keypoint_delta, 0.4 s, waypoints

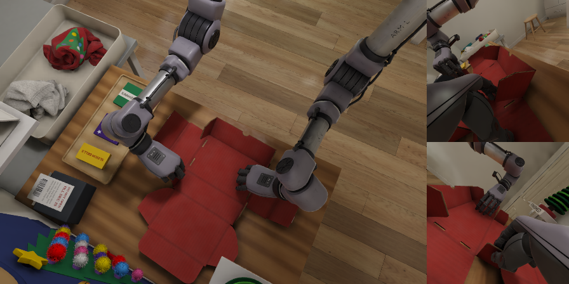R -135 834 209, 15 97 -18, 83 -22 -52, 0, tips 14 40 123, 21 51 125, 5 52 125, -12 41 58, -27 39 53. L 109 873 184, -1 100 0, 86 0 -50, 73, tips 15 -3 125, 25 -91 126, 5 -92 125, -15 -94 122, -38 -93 108. Base. Camera 890, -3 94 34, 100 3 0

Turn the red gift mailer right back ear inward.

R539505554453479431453479431t505529485i499484493m500484491r500500500l500501498 L503511503506501499498501504t500501500i500499500m500499501r500500500l500500500 B500500500
